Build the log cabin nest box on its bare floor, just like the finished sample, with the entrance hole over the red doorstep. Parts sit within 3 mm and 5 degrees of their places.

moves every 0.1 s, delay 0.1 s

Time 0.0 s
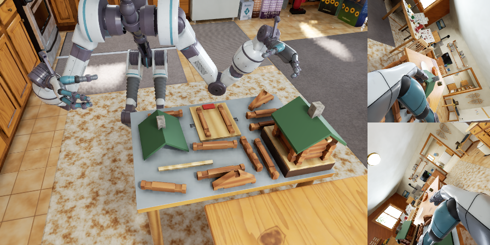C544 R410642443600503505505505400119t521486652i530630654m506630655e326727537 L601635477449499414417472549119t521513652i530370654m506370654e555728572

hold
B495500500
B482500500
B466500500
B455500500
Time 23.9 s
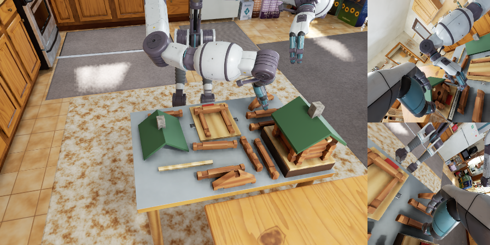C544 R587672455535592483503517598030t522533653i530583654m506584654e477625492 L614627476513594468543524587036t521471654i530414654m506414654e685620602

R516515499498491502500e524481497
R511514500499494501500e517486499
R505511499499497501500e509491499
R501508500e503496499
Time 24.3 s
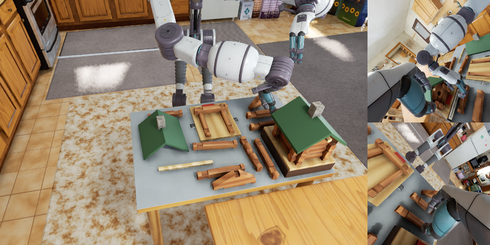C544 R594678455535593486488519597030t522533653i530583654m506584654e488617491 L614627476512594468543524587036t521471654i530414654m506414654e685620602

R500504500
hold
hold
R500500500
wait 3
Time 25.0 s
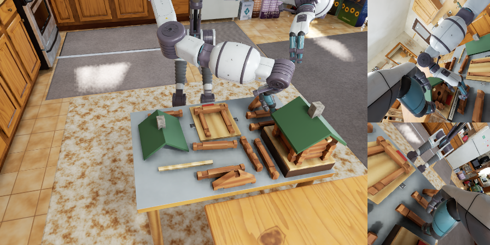C544 R595681455534593486487520597030t522533653i530583654m506584654e489616491 L614627476512594468543524587036t521471654i530414654m506414654e685621602

hold
R498506498500501499500e498497498
R496513496e496495498
R497519496e499500500
R499523498e503508503
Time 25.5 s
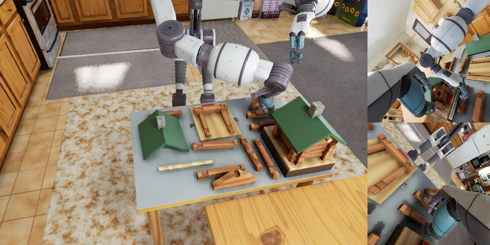C544 R594684453535593485489520597030t522533653i530583654m506584654e488615490 L614627476512594468543524587036t521471654i530414654m506414654e685620602

R500525500e504512504
R500523500e504511504
R500519501e503509504
R500514500
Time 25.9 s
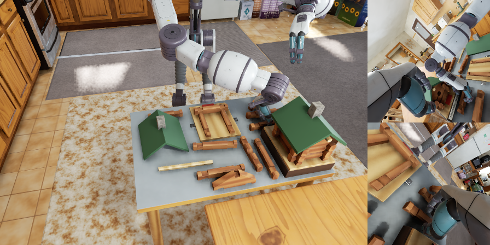C544 R594695453535593485488520597030t522533653i530583654m506584654e490619492 L614627476512594468543524587036t521471654i530414654m506414654e685621602

R500510500
R500507500
R500503500
hold
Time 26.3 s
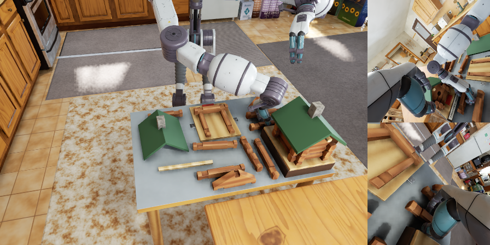C544 R593699453535593485488520597030t522533653i530583654m506584654e491621493 L614627476512594468543524587036t521471654i530414654m506414654e685620602

hold
Rt500503500i500498500m500497500
R500501500t500505500i500496500m500495500
hold
R500499500t500504500i500496500m500495500
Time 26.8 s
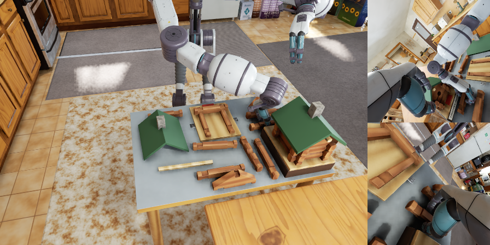C544 R593699453535593485488520597024t522536653i530581654m506580654e491622493 L614627476512594468543524587036t521471654i530414654m506414654e685620602

R500494500t500498500i500496500m499500500
R499488500t500499500i500501500m500499500
R496479499t501513497i500493498m500496498
R491472498501500500500t502528491i500484494m501490496e486486493
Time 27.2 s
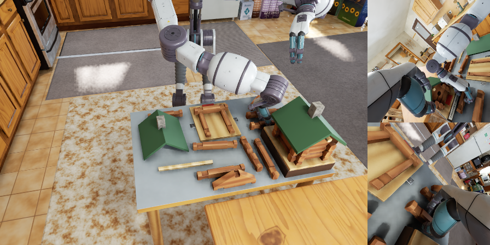C544 R593695453535593485488520597023t522535653i530579654m506579655e490621493 L614627476512594468543524587036t521471654i530414654m506414654e685620602

R475476496502500500500t504536486i500477492m501488495e474488491
R459486493503500501500t499491503i500506502m500502502e463495493
R459494492503500500500t499486506i500507504m500505504e465500495
R478498496502500500500t500497502i499500501m500502502
